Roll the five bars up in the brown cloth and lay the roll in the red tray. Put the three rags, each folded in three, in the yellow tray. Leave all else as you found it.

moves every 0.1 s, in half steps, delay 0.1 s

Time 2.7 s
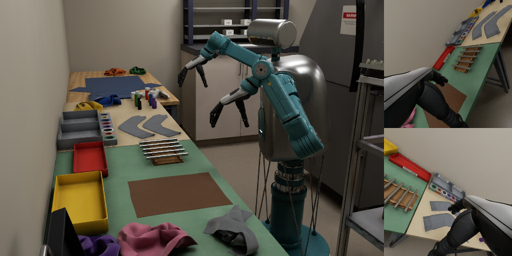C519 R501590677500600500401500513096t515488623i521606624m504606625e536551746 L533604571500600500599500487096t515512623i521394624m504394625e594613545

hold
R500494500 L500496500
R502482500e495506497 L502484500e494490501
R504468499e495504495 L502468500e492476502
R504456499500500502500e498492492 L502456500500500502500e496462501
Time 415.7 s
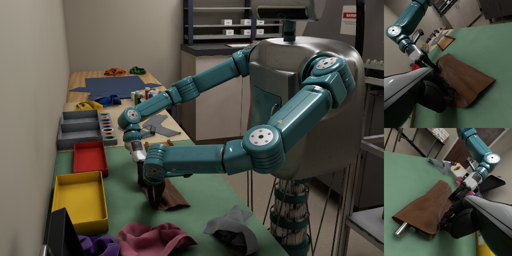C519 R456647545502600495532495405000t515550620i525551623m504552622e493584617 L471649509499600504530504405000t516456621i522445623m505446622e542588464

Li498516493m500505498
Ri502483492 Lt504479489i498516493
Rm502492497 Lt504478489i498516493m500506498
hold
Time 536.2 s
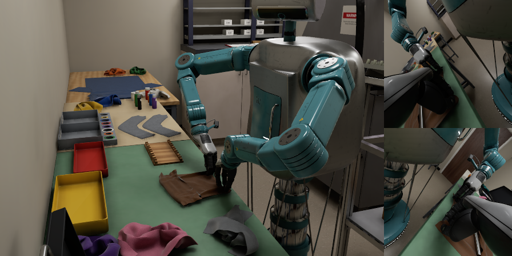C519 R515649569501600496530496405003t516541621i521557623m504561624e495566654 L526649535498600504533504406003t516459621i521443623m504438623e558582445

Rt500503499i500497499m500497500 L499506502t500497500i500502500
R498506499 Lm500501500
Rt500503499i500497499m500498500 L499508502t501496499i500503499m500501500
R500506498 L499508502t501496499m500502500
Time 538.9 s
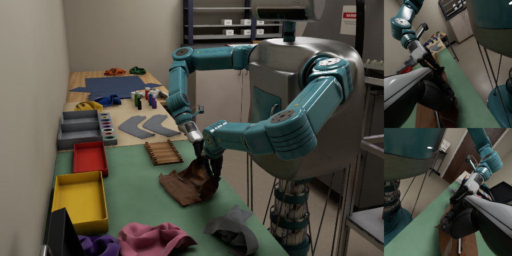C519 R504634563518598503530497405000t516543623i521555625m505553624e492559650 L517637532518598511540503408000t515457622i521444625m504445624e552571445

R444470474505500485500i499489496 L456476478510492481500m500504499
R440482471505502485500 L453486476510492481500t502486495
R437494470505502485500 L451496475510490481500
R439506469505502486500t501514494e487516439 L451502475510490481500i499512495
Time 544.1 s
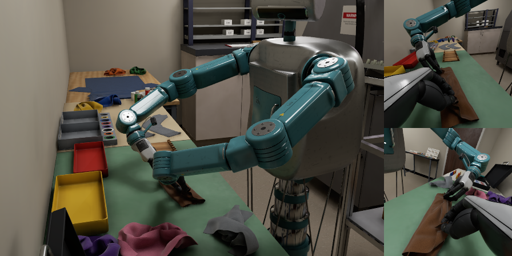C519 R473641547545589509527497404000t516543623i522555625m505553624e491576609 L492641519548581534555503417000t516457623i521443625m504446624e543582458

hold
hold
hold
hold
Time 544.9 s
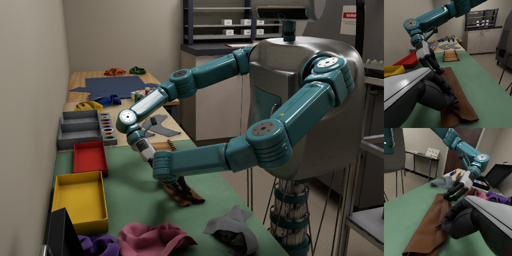C519 R473641547545589509527497404000t516543623i522555625m505553624e491576609 L492641519548581534555503417000t516457623i521443625m504446624e543582458

hold
hold
L500500498
R498500500t501513495
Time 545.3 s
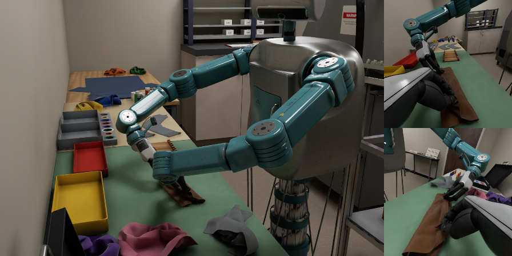C519 R473641547545589509527497404000t516543623i522555625m505553624e491576609 L492641519548581534555503417000t516457623i521443625m504446624e543582458

R499500502t501507498i499494498m500499500 L501500498t501493497i499508497m501501499
R499500504t500496501i499501500m500504501 L503500497t500504501i499501500m500497501
R499500506t499492501i500504500m500506501 L503500495t500509501i500497500m500495501
R499500504t500490501i500505500m499507501 L503500495t500511501i500495500m500493501
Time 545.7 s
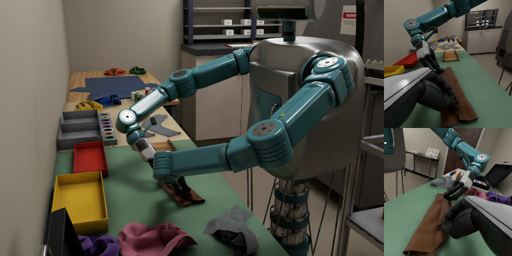C519 R473641547545589509527497404000t515541623i521556625m505555624e491576609 L492641518548581534555503417000t515459623i521444625m504444624e544582457

R499500504t500491501i500506500m499506501 L503500495t500509501i500494500
R499500504 L503500495
R497500505t500495500i500504500m500504500 Lt500504500i500496500m500497500
R497500505t500496500i500504500m500504500 L501498498t500504500i500496500m500496500
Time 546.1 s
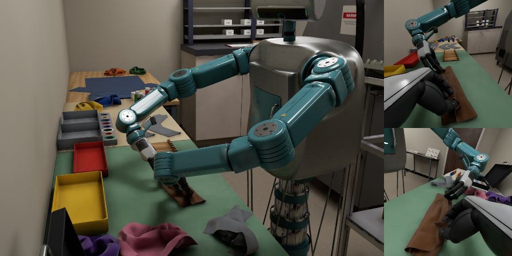C519 R473641548544589509527497404015t515532624i521562625m504562625e490576610 L493641517548581535555503417016t515469624i521438625m504438625e544582456

R497498505t500496500i500504500m500504500 L501498496t500504500i500496500m500495500
R497494503t500496500i500504500m500503500 L498494492t500504500i500496500m500496500
R494486501i500504500m500503500 L493488489m500497500e497488495
R490482500t500496500i500504500m500503500 L489482488t500504500i500497500m500497500e495484495
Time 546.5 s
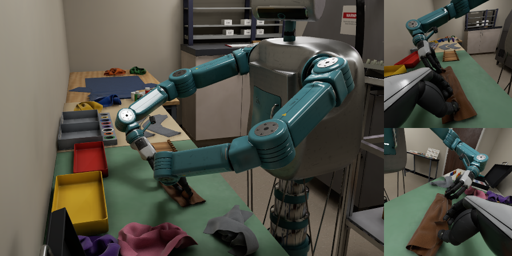C519 R472641549545589509527497404025t515527624i521567625m504567625e490576611 L493640516548581535555503417025t515473624i521433625m504433625e545582456

R487478499499502502500 L487480489500500502500e495486497
R488478501499502504500m500502500 L487478487498500507500i500498500m500498500
R489480507498502511500 L491482488493498512500
R490484511495500515500t500499500i500501500e491474541 L496484491488498517500i500499500m500499500
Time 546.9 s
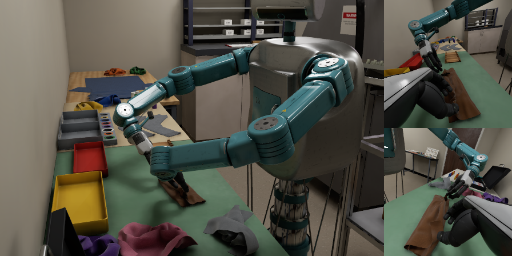C519 R469636549542590508526497404031t515524624i521570625m504570625e489573612 L490636513545583533555504417031t515476624i521430625m504430625e544578455

R494488516494502520500 L500488492483498523500
R494490518493504524500 L502490493482496527500
R496492519493504524500 L504490493480496529500
R496490519492502525500t500499500m500501500 L504492493480498529500t500501500i500499500m500499500
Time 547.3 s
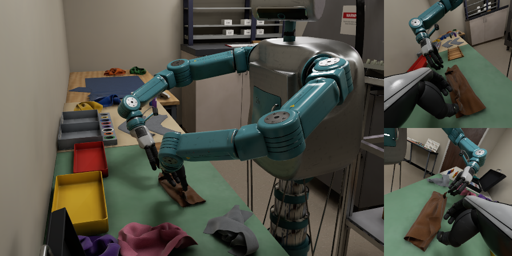C519 R467634553527596504525497403032t515523624i521571625m504570625e488568623 L489634511528593523557503418032t515476624i521430625m504430625e548573449

R496492519492502527500 L504492493480498529500
R495494522494502526500 L505494495480496527500
R497494521493502524500 L505494495480496527500
R498494517494502520500e507480537 L503494495483498525500e513472485
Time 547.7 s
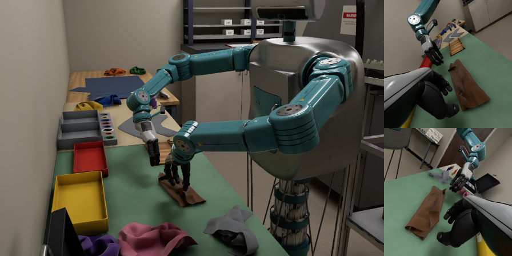C519 R466632557508600499524497403033t515523624i521571625m504571625e488564636 L489633509507599509558503419033t515477624i521429625m504429625e553568443

R498496509496502511500 L501496498491500514500
hold
hold
hold
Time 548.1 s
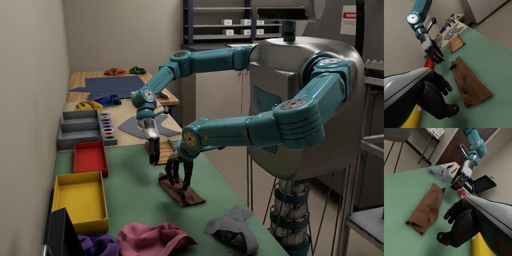C519 R465632558501600496523496403033t515523624i521571625m504571625e489561641 L489632508498600503558503419033t515477624i521429625m504429625e555564441

R501500498i500501500 L500500502500496500500
R503500495t500499500m501501500 L501500504500492500500
R508502492 L501500504500484498500
R513504487502502501500t500498500i500501500m500501500 L501502506500476498500
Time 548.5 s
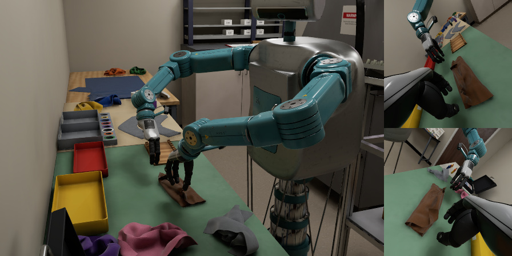C519 R465632558501600496523496403034t515522624i521571625m504571625e489561641 L489632509498600503561503421033t515477624i521429625m504429625e555564441

R517506484m500501500 L504502509498470499500
R518504481i500502501m500501500 L505502511498468499500i500499500
R518506481500502500500m500501500 L503502514500466500500i500501500
R518506481502504500500t501499500i500501500m500502500 L503502512500466500500i500501500
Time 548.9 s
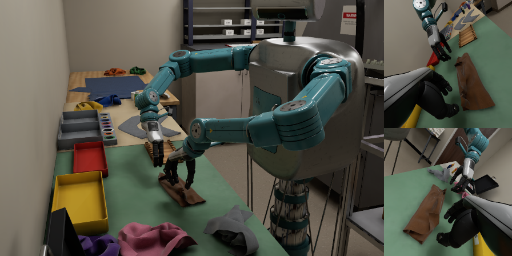C519 R469633554500600498522497403037t515521624i521573626m504573625e489561639 L490632510499600501577501437033t515477624i521428625m504429625e555565441

R518506481m500501500 L503502512500466498500i500501500
R518504481502502500500t500498501i500501500m500501500 L503502512500464498500i500499500
R519506483t500499500i500501500m500501500 L503502512498464500500t500497500i500502500m500501500
R518506481500502502500t500499500i500501500 L501502512498466500500t500500501i500500501
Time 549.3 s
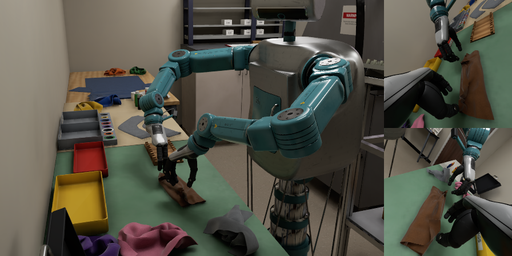C519 R473634550501600499520499402040t515519624i521574626m504574625e488560636 L491633513500600501591501459033t515477624i521429625m504429625e554570443

R518508481500502502500t500499500i500501500e496488482 L500504510500468498500t500497500i500502500e485514514
R515512484 L502508510500472498500t500501500i500499500e485514516
R510520489502502500500 L503520505500480500500e493518512
R505526495 L501530506500488500500i500499500
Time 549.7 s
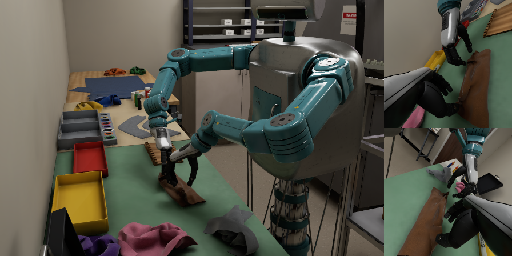C519 R476637547500600500519500402041t515518624i521575626m504575626e487559633 L491634515500600500598500480031t515476624i521430625m504430625e551574446

R501530498 L500534502
R502530500 L500532500
R502522500 L500524500
R500512500 L500514502
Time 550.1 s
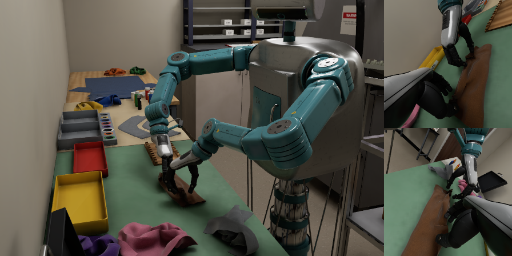C519 R477643546500600500518500402042t515518624i521575626m504575626e487562631 L491641515500600500599500484032t515477624i521429625m504430625e551578448

L500504500
hold
R500500500
hold
Rt500503500i500498500m500498500 Lt500498500i500503500m500502500
R500500502t500506499i500496499m500498499 Lt501496500m500501500
